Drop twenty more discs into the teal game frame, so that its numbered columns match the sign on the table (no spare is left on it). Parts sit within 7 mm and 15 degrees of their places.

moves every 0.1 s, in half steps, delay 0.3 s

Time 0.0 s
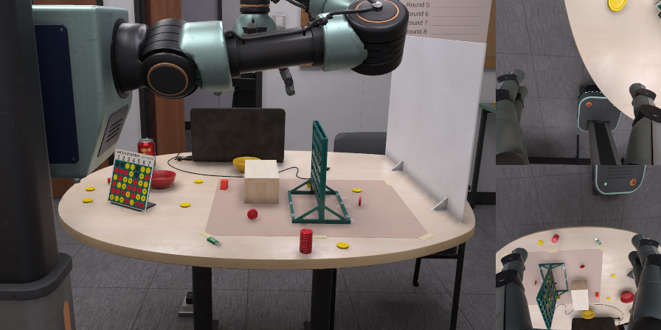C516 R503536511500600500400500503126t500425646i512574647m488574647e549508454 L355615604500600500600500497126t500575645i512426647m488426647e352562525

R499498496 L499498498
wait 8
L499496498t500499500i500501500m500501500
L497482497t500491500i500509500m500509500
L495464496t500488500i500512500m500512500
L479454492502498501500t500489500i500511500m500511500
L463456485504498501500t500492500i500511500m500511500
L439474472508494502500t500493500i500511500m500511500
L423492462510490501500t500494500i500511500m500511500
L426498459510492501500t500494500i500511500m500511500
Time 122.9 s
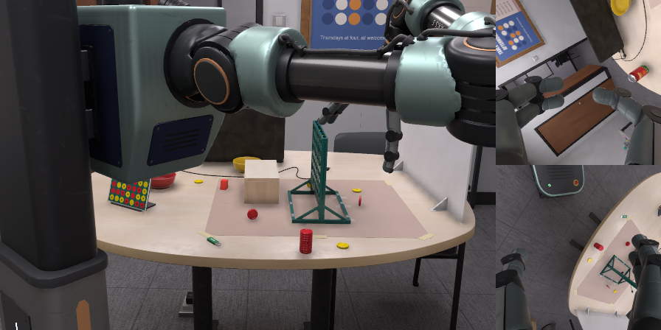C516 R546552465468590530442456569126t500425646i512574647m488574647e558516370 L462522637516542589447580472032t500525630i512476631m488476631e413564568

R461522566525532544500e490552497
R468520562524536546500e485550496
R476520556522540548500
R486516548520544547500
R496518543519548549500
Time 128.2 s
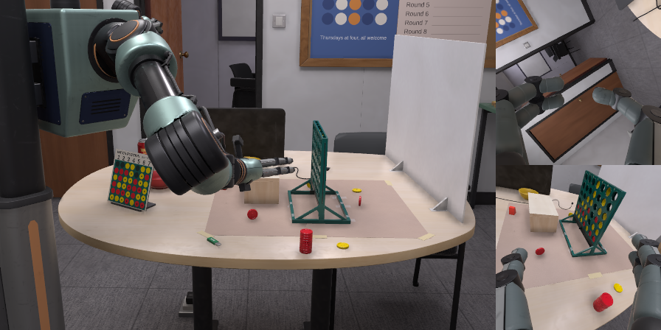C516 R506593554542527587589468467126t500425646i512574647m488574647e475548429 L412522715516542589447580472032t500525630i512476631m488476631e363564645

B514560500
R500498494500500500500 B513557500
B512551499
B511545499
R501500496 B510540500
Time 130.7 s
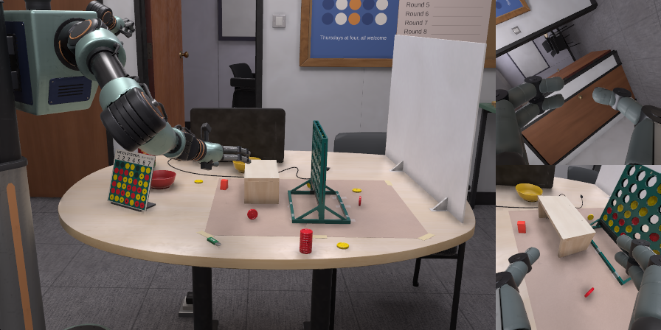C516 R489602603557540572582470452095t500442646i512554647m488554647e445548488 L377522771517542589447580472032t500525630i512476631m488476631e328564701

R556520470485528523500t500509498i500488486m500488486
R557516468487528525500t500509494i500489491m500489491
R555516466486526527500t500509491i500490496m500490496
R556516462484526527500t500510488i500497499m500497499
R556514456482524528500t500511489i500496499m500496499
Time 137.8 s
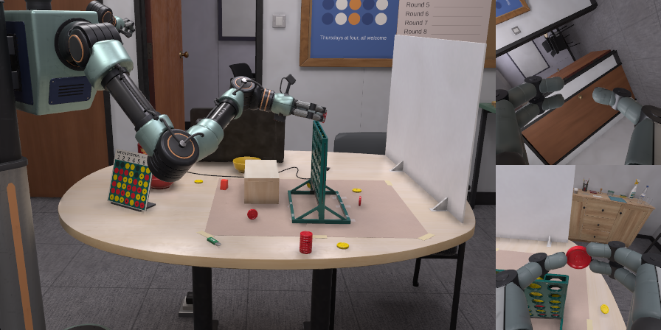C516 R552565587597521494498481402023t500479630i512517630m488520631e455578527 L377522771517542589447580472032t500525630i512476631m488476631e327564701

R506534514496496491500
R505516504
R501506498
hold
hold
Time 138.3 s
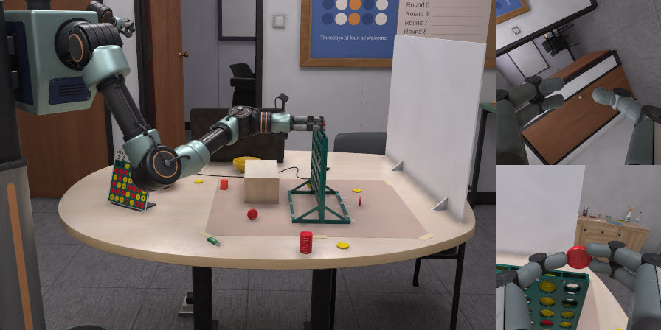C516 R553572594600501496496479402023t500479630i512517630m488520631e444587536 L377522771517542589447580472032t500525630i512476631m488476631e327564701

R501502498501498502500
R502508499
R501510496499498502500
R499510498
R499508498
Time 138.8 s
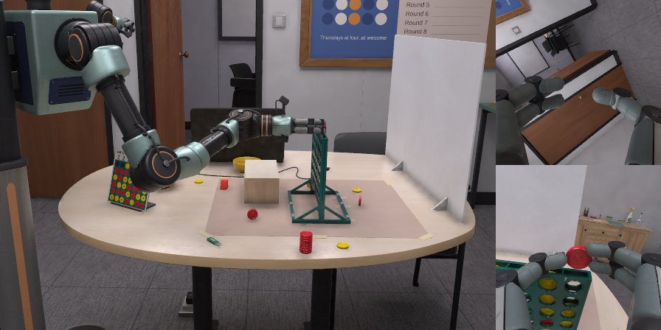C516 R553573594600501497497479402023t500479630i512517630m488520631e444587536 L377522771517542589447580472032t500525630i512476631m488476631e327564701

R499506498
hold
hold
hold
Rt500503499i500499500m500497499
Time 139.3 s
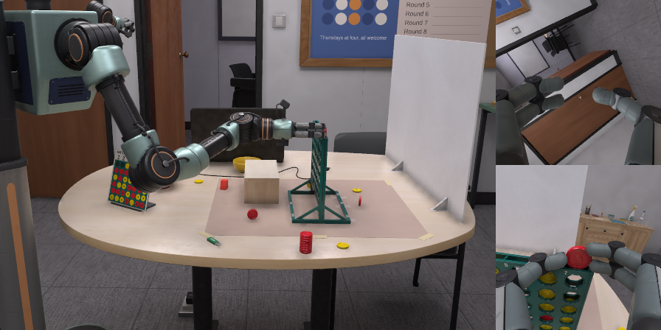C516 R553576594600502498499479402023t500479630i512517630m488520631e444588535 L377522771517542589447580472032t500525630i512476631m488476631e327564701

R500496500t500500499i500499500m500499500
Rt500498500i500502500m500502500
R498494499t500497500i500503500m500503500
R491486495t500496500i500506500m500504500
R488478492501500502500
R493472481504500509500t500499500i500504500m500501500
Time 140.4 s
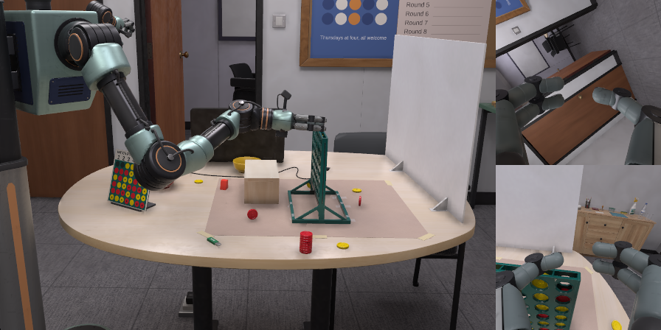C516 R553571590599511498500481402032t500475630i512523630m488524631e448583529 L377522771517542589447580473032t500525630i512476631m488476631e327564701

R528500445501508540500
R522502444504510538500
R517504447504510538500
R514506444504510538500
R505512445504508538500
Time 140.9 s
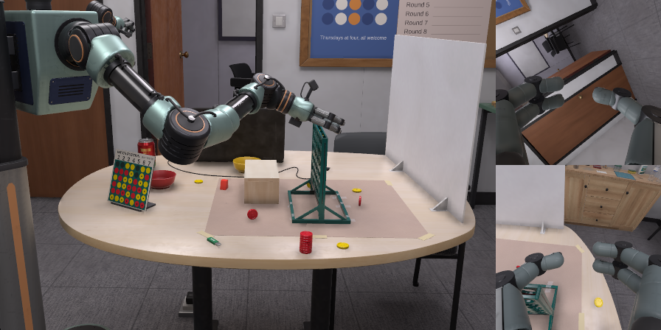C516 R562571576590544494502483402032t500475630i512524630m488524631e464563516 L377522770517542589447580473032t500525630i512476631m488476631e327564701

R500518450504508537500
R490526456504504538500
R482534462504500538500
R474542466504498538500
R469548470504496538500
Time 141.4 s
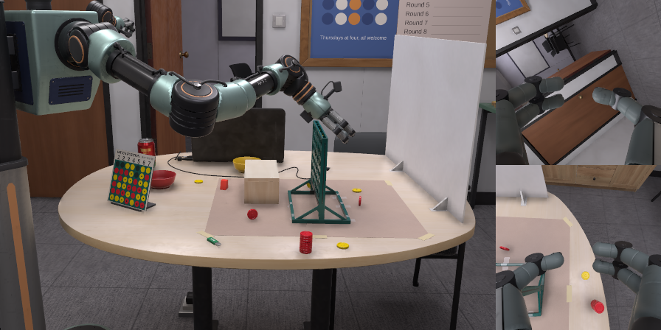C516 R564575562569571490499486401032t500475630i512524630m488524631e471546510 L377522770517542589447580473032t500525630i512476631m488476631e327564701

R463552471504492538500
R458556472502492538500
R453562468504494538500
R449566467504496538500
R447570460504498537500
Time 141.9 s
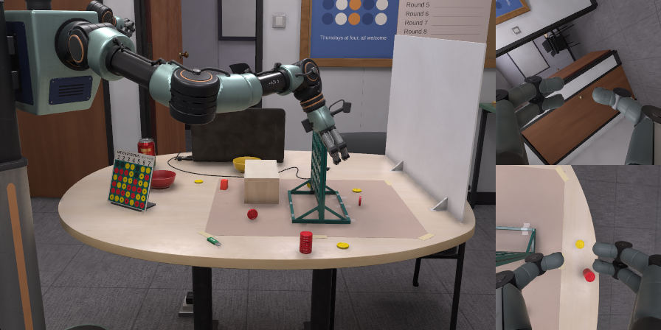C516 R556589554541591494507490401032t500475630i512524630m488524631e471539507 L377522771517542589447580473032t500525630i512476631m488476631e327564701

R447576460504502537500
R454572464504504530500
R462566473504504522500
R474554482503502513500
R484538491500500506500
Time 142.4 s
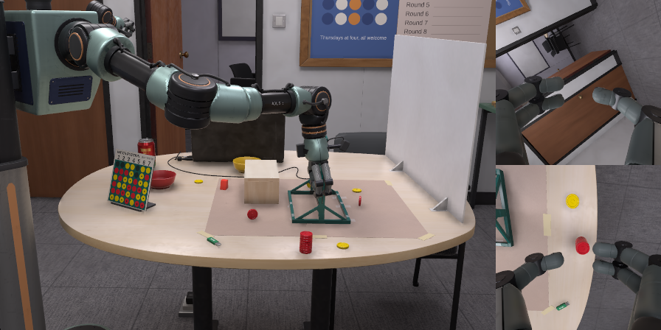C516 R543608545508600498511497401032t500475630i512524630m488524631e470541505 L377522770517542589447580473032t500525630i512476631m488476631e327564701

R492518498499500502500
hold
hold
hold
R496524499
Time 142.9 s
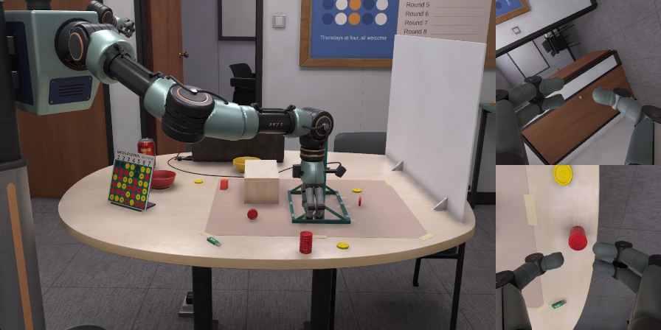C516 R538619542499600500510500400032t500475630i512524630m488524631e468549507 L377522770517542589447580472032t500525630i512476631m488476631e327564701

R496550499
R496558501
R498544501499500498500
R496532499
R498518499
R498506499
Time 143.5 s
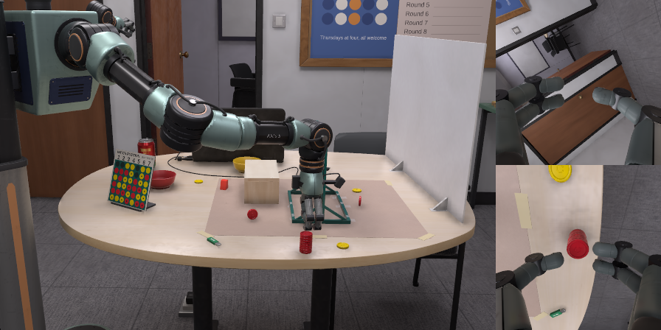C516 R538627542499600500510500400032t500475630i512524630m488524631e466555511 L377522770517542589447580472032t500525630i512476631m488476631e327564701

hold
hold
Rt500507500i500496501m500495500
R499498498
Ri500495501m500495500
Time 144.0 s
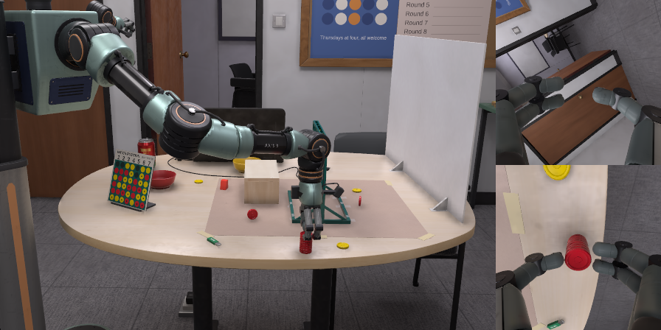C516 R538633542500600499510499400032t500475630i512524630m488524631e465559513 L377522770517542589447580473032t500525630i512476631m488476631e327564701

Rt500498499i500500499m500499499
Rt500500498i500499499m500497498
Rt500502498i500499499m500496498
R498492499m500497499
R500480500t500503499i500498499m500496499
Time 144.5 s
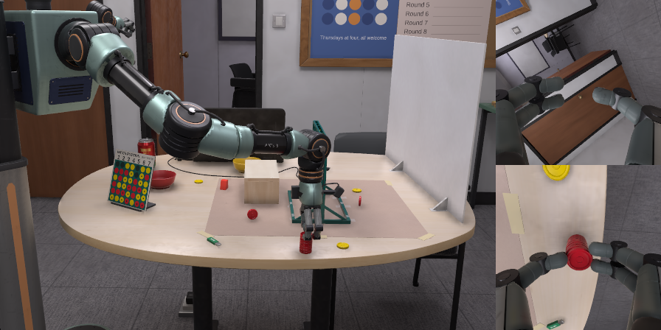C516 R538632542500600499510499400025t500478630i512520631m488521631e465559513 L377522771517542589447580472032t500525630i512476631m488476631e327564701

R502464507501500496500t500504499i500498499
R505450520500500492500i500498499m500495498
R507444541497500482500t500505498i500498499m500494498
R510446569495498472500
R508448581495498465500i500498500
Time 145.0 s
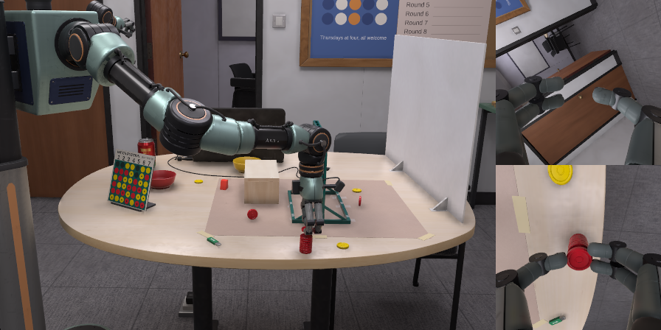C516 R539628543502600500510499400023t500479629i512518629m488521631e466556511 L377522770517542589447580473032t500525630i512476631m488476631e327564701

R504446580494502461500
R496442567492504460500
R488434557492506460500
R484430550494506461500
R481432545498504462500
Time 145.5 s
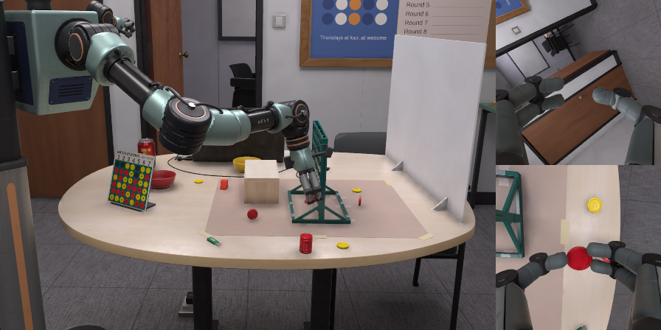C516 R542614561530595494508492401023t500479630i512517630m488521631e466556510 L377522771516542589447580472032t500525630i512476631m488476631e328564701

R481436545500502463500
R483440545503500461500
R488446551506496462500
R494452552506492462500
R499454554506490462500
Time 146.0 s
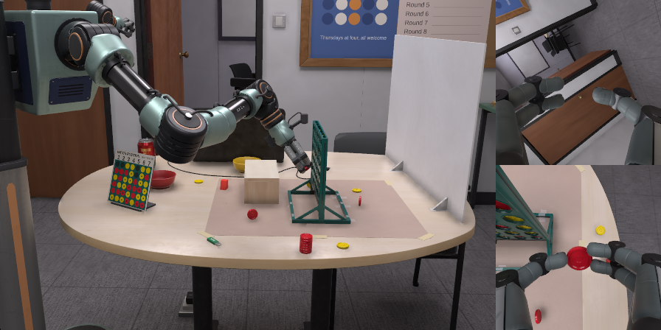C516 R539596574560579490501487401023t500479630i512517630m488521631e463561512 L377522770516542589447580472032t500525630i512476631m488476631e328564701

R506456554505492462500
R510456553501492461500
R513458549497494460500t500505498i500498499m500493498
R519460545495498459500
R523460544495500459500
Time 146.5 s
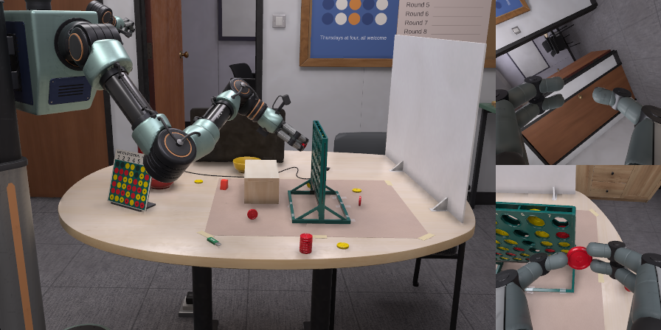C516 R539583589584555498504492400023t500479629i512517630m488521631e455575521 L377522770516542589447580472032t500525630i512476631m488476631e328564701

R525462542492502460500
R527464545490504460500
R529474545490502462500
R532488548491500466500
R530504540492498475500
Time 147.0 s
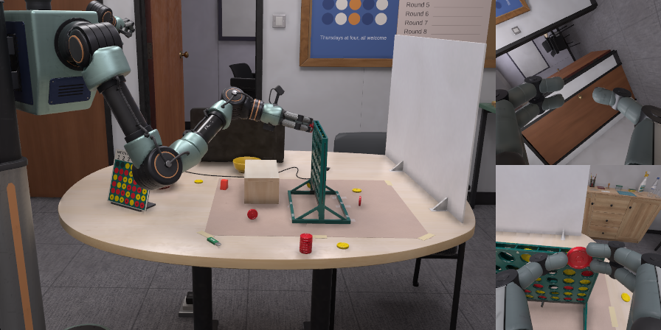C516 R546573601597522497500485401023t500479630i512517630m488521632e444589542 L377522771517542589447580472032t500525630i512476631m488476631e328564701

R524516525496496486500
R516518509
R508510500
hold
hold
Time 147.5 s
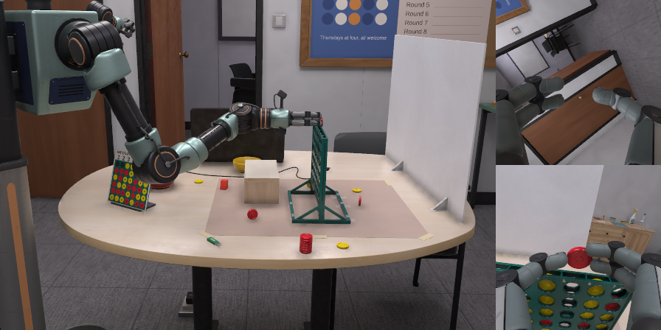C516 R553572611600500497497479402023t500479630i512517630m488521632e441591557 L377522771517542589447580472032t500525630i512476631m488476631e327564701

hold
R496502499500504508500
R496506501500506515500
R496508501501504513500
R499508498501502504500
R499508496i500498499m500493496
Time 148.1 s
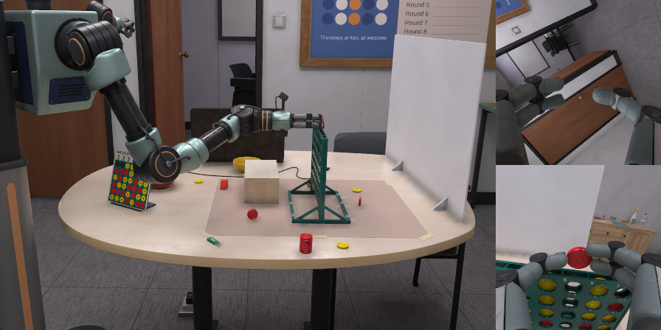C516 R554573611600503496497479402023t500479630i512517630m488521632e441591558 L377522771517542589447580472032t500525630i512476631m488476631e327564701

R499506498
hold
hold
hold
Rt500503499i500499500m500496499
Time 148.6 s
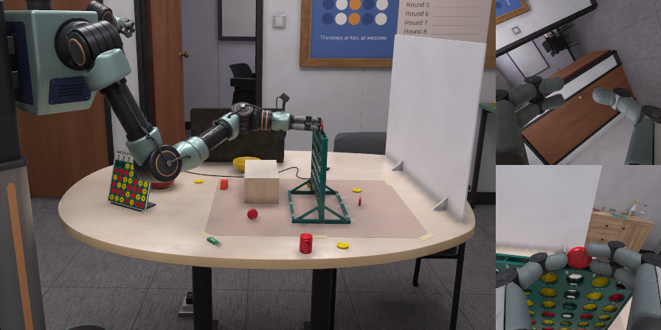C516 R554576611600508494496479402023t500479630i512516629m488521632e441591559 L377522771517542589447580472032t500525630i512476631m488476631e327564701

R499496498t500500499i500500501m500500501
R499494498t500498500i500502500m500502500
R499494498t500497500i500503500m500503500
R490488497t500495500i500506500m500504499
R481482493501502504500t500497500m500502499
R472484482501504511500i500504501
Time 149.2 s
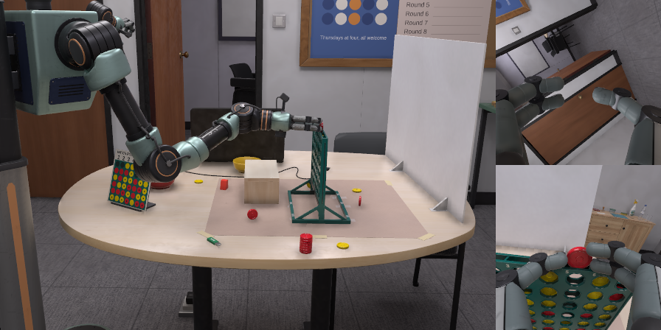C516 R553576611600508494496479402023t500479630i512517630m488521632e441591559 L377522771517542589447580472032t500525630i512476631m488476631e327564701

R464488467501504519500
R464508452500504529500
R468528443502502536500i500501500
R473540442504498538500
R473546440503496540500
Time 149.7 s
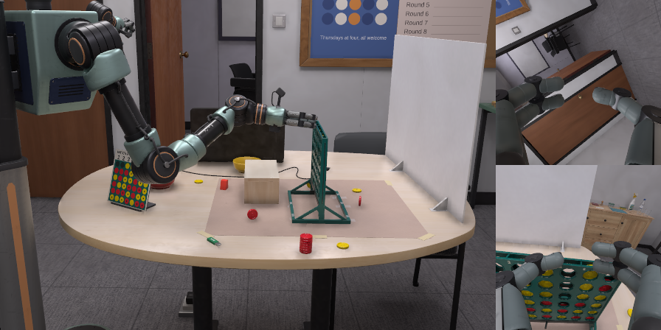C516 R548573608599515492495479402032t500475630i512523630m488524631e440591557 L377522771517542589447580472032t500525630i512476631m488476631e327564701

R476548439503498540500
R481548436505500541500
R487546436503502540500
R492546433501504542500
R499546435497504541500
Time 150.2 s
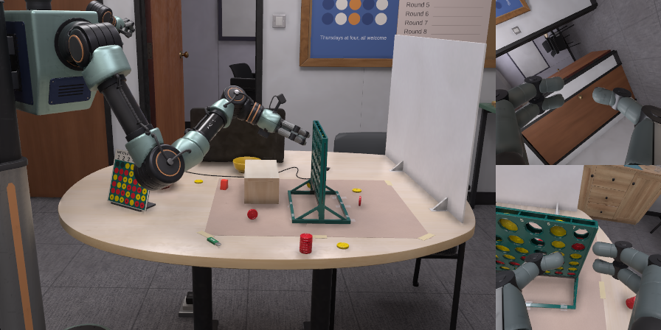C516 R540584593588547494504481402032t500475630i512524631m488524631e447586535 L377522771517542589447580473032t500525630i512476631m488476631e327564701

R507544438495504540500
R515544440495504540500
R520540443497504541500
R521538446501502542500
R522538444503500540500
